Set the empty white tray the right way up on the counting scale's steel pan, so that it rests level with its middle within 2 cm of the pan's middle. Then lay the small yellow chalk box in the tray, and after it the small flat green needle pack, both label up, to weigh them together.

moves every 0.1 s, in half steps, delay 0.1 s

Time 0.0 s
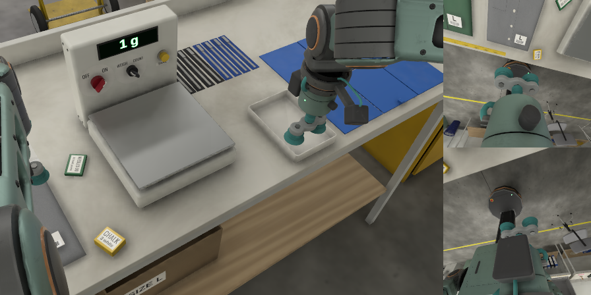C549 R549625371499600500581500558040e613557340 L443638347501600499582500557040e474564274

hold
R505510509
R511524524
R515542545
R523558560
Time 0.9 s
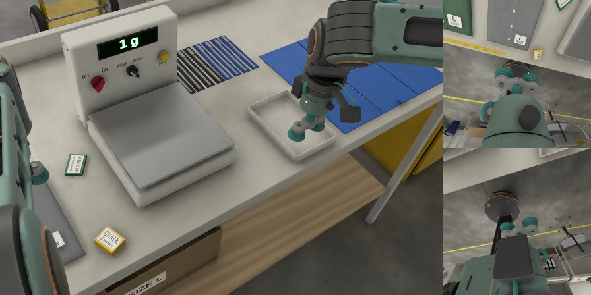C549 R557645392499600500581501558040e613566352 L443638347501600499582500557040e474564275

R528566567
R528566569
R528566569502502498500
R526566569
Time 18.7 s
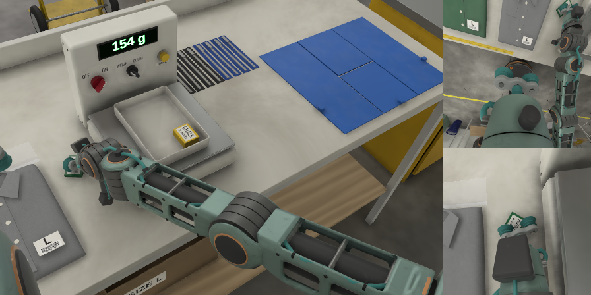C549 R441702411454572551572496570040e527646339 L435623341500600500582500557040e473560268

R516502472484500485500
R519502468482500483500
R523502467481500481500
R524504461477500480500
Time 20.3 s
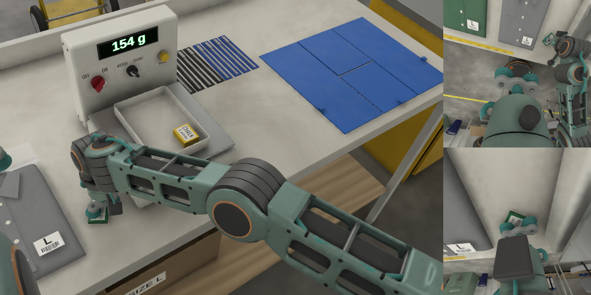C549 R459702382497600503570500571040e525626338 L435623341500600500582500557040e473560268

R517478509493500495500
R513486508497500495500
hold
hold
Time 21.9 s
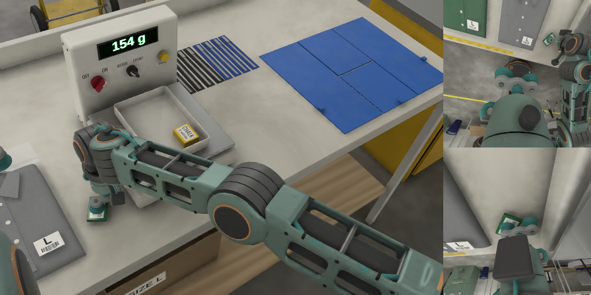C549 R460699384499600499569502572000e526627339 L435623341501600500582500557040e473560268

R505398505506480499500
R510392512504478499500
R519400523505478497500
R535434552507478497500
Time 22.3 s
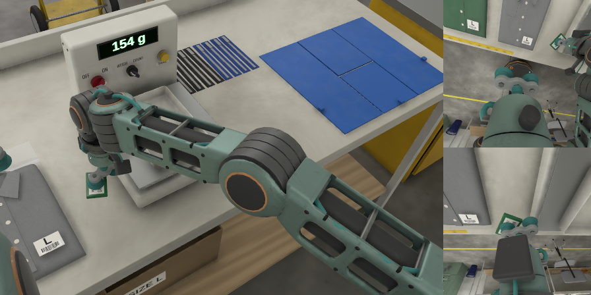C549 R462676387497600501557501582000e529609340 L435622341500600500582500557040e473560268

R551470575507478497500
R560492586504478499500
R561498590506478499500
R561502590509476497500
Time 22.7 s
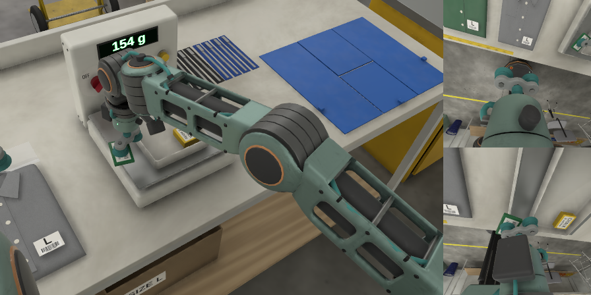C549 R475672405496600502542500591000e537608349 L435623341500600500582500557040e473560268

R558504586509476497500
R545514565508478499500
R528524543508480499500
R513518522506488499500
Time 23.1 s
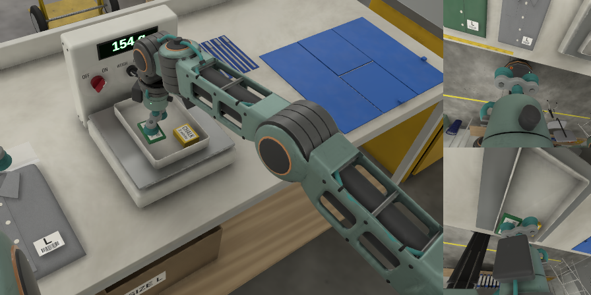C549 R485675420496600504526497597000e542615356 L435623341500600500582500557040e473560268

R501506506506496499500
hold
R498498500506500499500
hold
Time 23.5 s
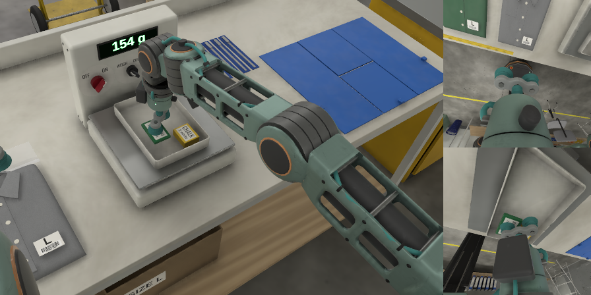C549 R485676420496600505524496597000e542615356 L435623341500600500582500557040e473560268

hold
hold
hold
R498500502
R495500503
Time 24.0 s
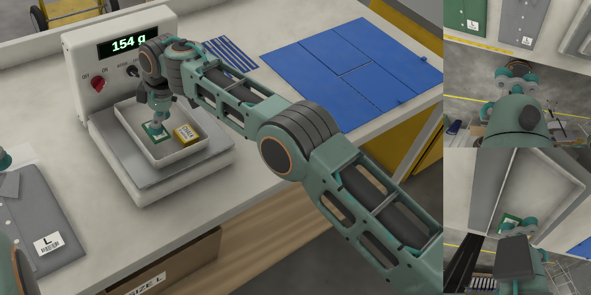C549 R485676420496600505524496597000e542615357 L435623341500600500582500557040e473560268

hold
hold
hold
hold
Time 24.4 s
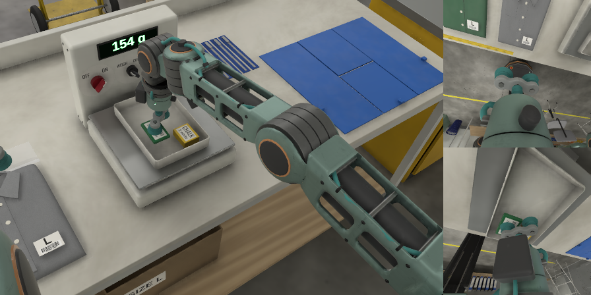C549 R485676421496600505524496597000e542617357 L435623341500600500582500557040e473560268

R500510498
R501524496
R499530496
R498530500
R498524502
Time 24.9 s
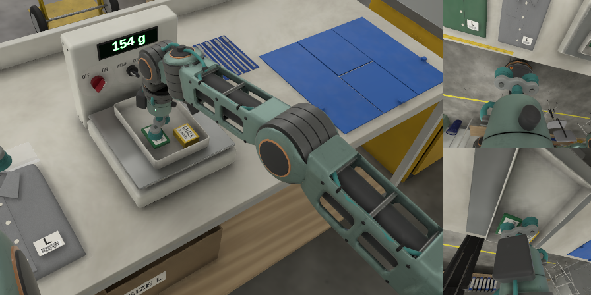C549 R485681420496600505524496597000e542618357 L435623341500600500582500557040e473560268

R500518502
R500512500
R500508500500500500530
R498506500
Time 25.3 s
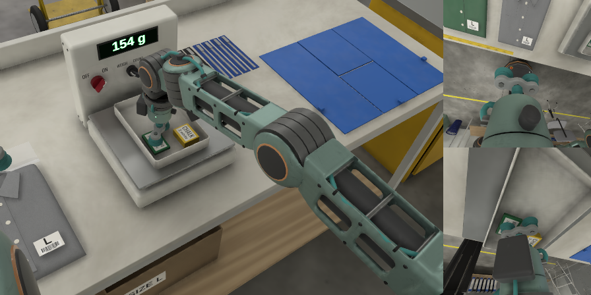C549 R485684420495600504524497597000e542620357 L435623341500600500582500557040e473560268

hold
hold
hold
R500500500
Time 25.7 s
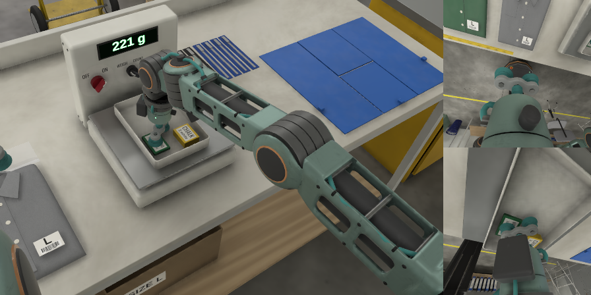C549 R485685420496600504524497597040e542621357 L435623341500600500582500557040e473560268

hold
hold
hold
hold
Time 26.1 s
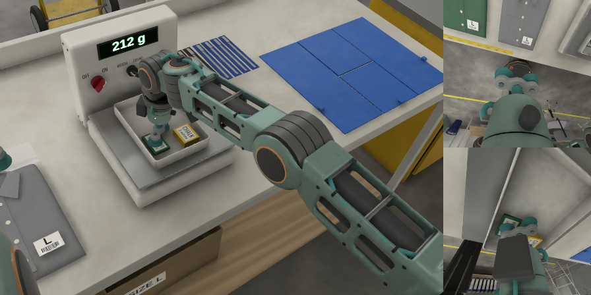C549 R485685420496600505524496597040e542620357 L435623341500600500582500557040e473560268

hold
R502500498
hold
hold
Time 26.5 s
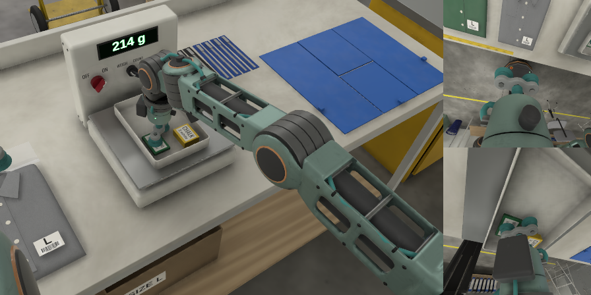C549 R485685420496600505524496597040e542620357 L435623341500600500582500557040e473560268

hold
R503478496
R507456491
R519436479498500498500
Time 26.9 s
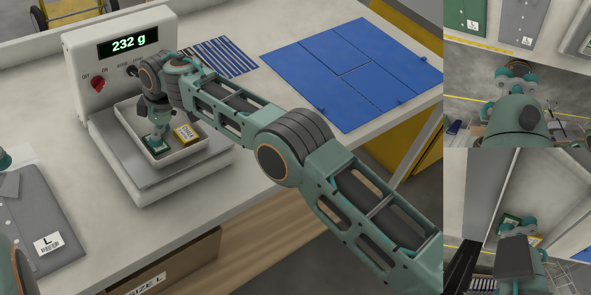C549 R485682419496600505524496597040e542614356 L435623341500600500582500557040e473560268

R531426466
R539424457496502497500
R542428452
R544430450496500497500
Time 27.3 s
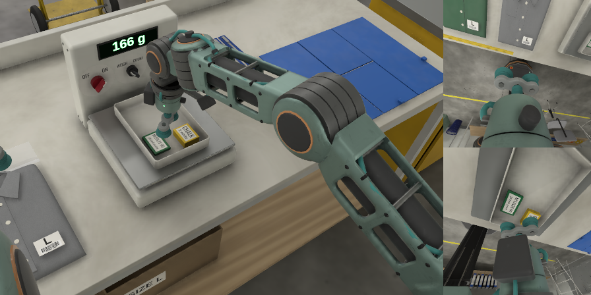C549 R493667412497600504525497597040e548590350 L435623341501600500582500557040e473560269

R542434452495500495500
R534448461495500495500
R524464473
R512480488496500497500
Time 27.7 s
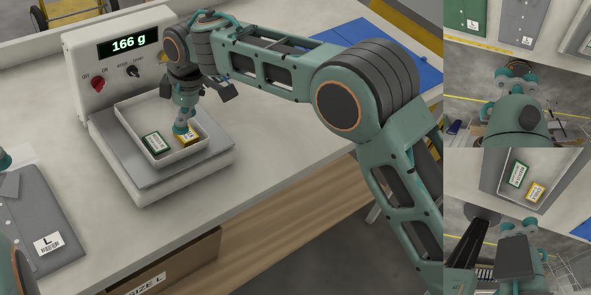C549 R501654402499600502524499597040e553576343 L435622341500600500582500557040e473560269

R503494496
hold
hold
hold
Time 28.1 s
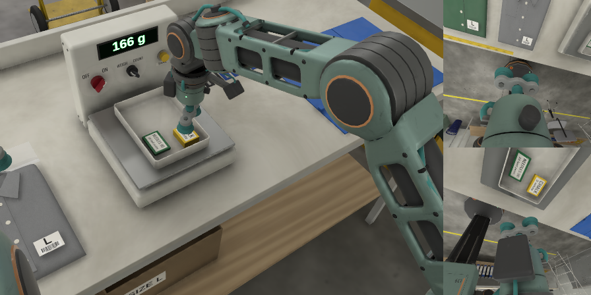C549 R502653401500600500524500597040e554575343 L435623341500600500582500557040e473560268

hold
hold
hold
hold
